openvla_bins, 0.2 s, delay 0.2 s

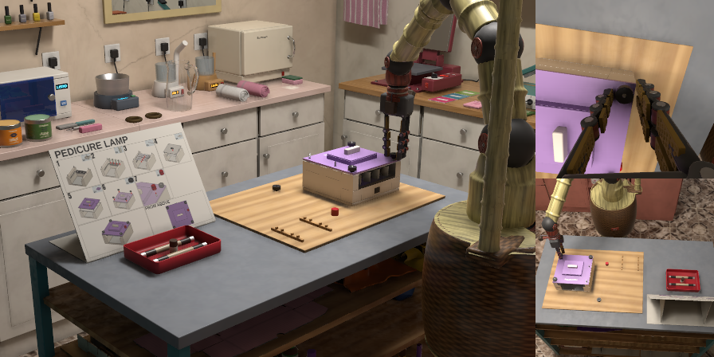R 390 -84 2495, 0 95 32, 80 19 -57, 35. Base. Camera 844, 0 -95 -31

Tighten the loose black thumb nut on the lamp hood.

127 128 128 129 124 127 35 128 128 128
